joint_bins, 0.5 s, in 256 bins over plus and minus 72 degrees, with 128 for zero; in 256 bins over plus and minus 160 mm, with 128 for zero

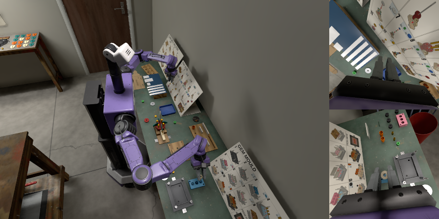R joints 119 79 61 109 -74 -127 -24, 468 -514 195, 6 -59 -81, -100 -8 -1, 22. L joints 72 70 121 120 -44 -135 -33, 441 301 202, 6 8 -99, 76 -65 0, 13. Torso joints 730. Base. Camera 177 -778 1171, 13 62 -78, 99 -16 4

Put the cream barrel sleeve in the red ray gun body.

151 108 115 147 180 100 186 0 128 128 128 128 128 128 128 35 128 128 128 128
